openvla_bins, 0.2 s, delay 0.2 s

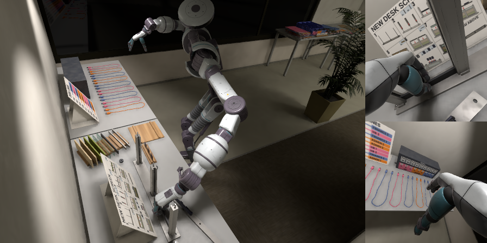R -412 -668 2046, -8 77 63, -100 -3 -9, 119, tips 21 -14 152, 30 130 154, 6 130 155. L -111 462 1173, -17 78 60, 87 -17 46, 10, tips 21 -42 153, 30 -72 155, 6 -73 154. Base. Camera 1150, 8 -77 -63

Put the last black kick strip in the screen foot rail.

128 128 128 128 128 128 255 128 128 128 128 128 128 128 128 128 128 124 125 128 129 129 27 128 128 128 128 128 128 128 128 128 128 128 128
